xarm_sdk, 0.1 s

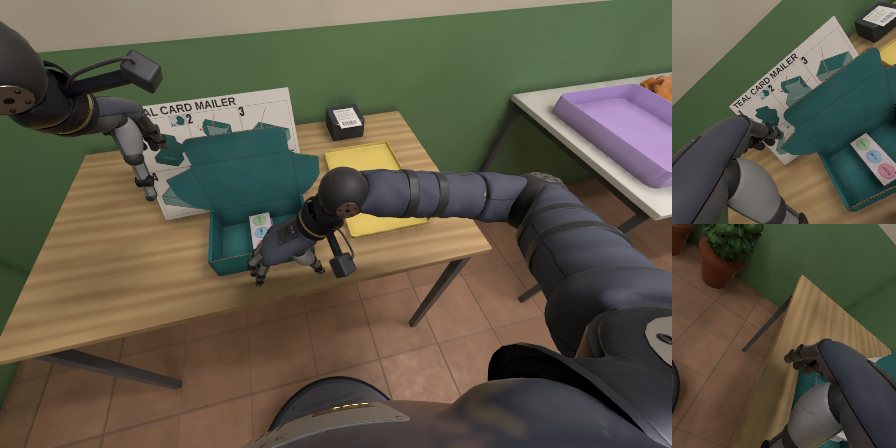R 366 9 935, 0 0 -100, 9 100 0, 96, tips 15 -13 123, 21 106 124, 4 106 125, -13 107 122, -28 104 102. L 503 173 1127, 0 0 -100, -100 0 0, 96, tips 15 12 123, 21 -106 124, 4 -106 125, -13 -107 122, -28 -104 102. Base. Head -15 54. Camera 116 -20 1413, 58 -15 -80, -25 -97 0
right.set_servo_cartesian([365.9, 8.6, 934.7, 180.0, 0.1, 174.9])
right.set_gripper_position(850)
right.move_thumb(14.6, -12.6, 122.7)
right.move_index(21.4, 106.0, 123.9)
right.move_middle(3.9, 105.9, 125.2)
right.move_ring(-12.5, 106.7, 121.5)
right.move_little(-28.0, 104.2, 102.3)
left.set_servo_cartesian([503.0, 173.3, 1127.4, -179.7, 0.1, -90.0])
left.set_gripper_position(850)
left.move_thumb(15.1, 12.0, 123.1)
left.move_index(21.1, -105.7, 124.2)
left.move_middle(4.0, -106.2, 125.3)
left.move_ring(-12.5, -106.9, 121.5)
left.move_little(-28.1, -104.4, 102.2)
base.move(0.0, 0.0, 0.0)
head.move(-14.6, 53.6)

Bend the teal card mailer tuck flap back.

right.set_servo_cartesian([369.4, 9.6, 933.2, 180.1, -0.2, 174.9])
right.move_thumb(14.8, -12.2, 123.0)
right.move_index(21.3, 106.0, 124.0)
right.move_middle(4.0, 105.7, 125.1)
right.move_ring(-12.4, 106.4, 121.3)
right.move_little(-27.6, 104.0, 102.0)
left.set_servo_cartesian([507.1, 174.4, 1125.3, -180.0, 0.0, -90.0])
base.move(0.9, 0.0, 0.1)
